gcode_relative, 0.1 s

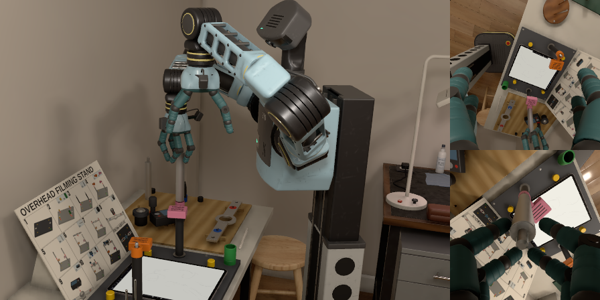R 353 -85 333, 0 0 -100, -56 83 0, 29, tips 19 -22 130, 19 23 131, -19 10 126, -19 -11 127. L 312 236 512, 0 0 -100, 100 0 0, 112, tips 19 66 131, 19 -66 131, -19 -66 131, -19 66 131. Base. Camera 400 1413 820, -12 -95 -29, -99 11 4

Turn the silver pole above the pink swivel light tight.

T1 G91 G1 X-3.4 Y1.7 Z0.1 A-0.1 B0.1 C11.6 S39.4
T1 M100 (thumb) 0.0 1.1 1.0
T1 M100 (ring) 0.0 -1.4 1.4
